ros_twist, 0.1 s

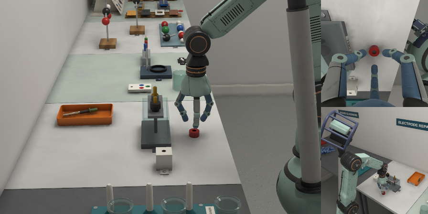R 269 187 56, 0 0 -100, -99 -13 0, 44, tips 0 -30 146, 26 15 147, -26 15 147. Base. Camera -434 1325 706, 54 -73 -41, -81 -59 -1

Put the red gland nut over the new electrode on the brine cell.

twist: {linear: {x: 0.005, y: -0.001, z: -0.023}, angular: {x: 0.00, y: 0.00, z: 0.00}}
gripper: {position: 0.044}
thumb: {thumb_x: 0.000, thumb_y: 0.000, thumb_z: 0.000}
index: {index_x: 0.000, index_y: 0.000, index_z: 0.000}
middle: {middle_x: 0.000, middle_y: 0.000, middle_z: 0.000}
cmd_vel: {linear: {x: 0.000, y: 0.000}, angular: {z: 0.00}}
